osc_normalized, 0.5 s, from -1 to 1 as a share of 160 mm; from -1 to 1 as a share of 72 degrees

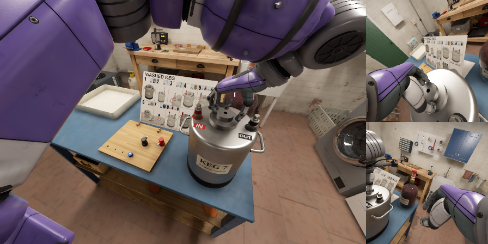R 435 -315 392, 17 32 -93, 97 10 21, 20, tips 15 29 125, 24 64 125, 6 64 125, -10 40 66. L 483 -6 303, -1 -1 -100, -34 -94 1, 53, tips 15 -12 124, 24 -81 125, 6 -81 125, -10 -40 66. Base. Head 18 43. Camera 176 26 524, 70 23 -68, 32 -95 0

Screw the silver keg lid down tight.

[0.000, 0.000, 0.000, 0.000, 0.000, 0.000, 0.58, 0.000, 0.000, 0.000, 0.000, 0.000, 0.000, 0.000, 0.000, 0.000, 0.000, 0.000, 0.000, 0.002, -0.004, -0.032, 0.002, -0.003, 0.072, 0.10, 0.004, -0.057, -0.003, 0.001, 0.008, 0.001, -0.001, 0.020, 0.000, 0.000, 0.000, 0.000, 0.000, 0.000, 0.000, 0.000, 0.000]
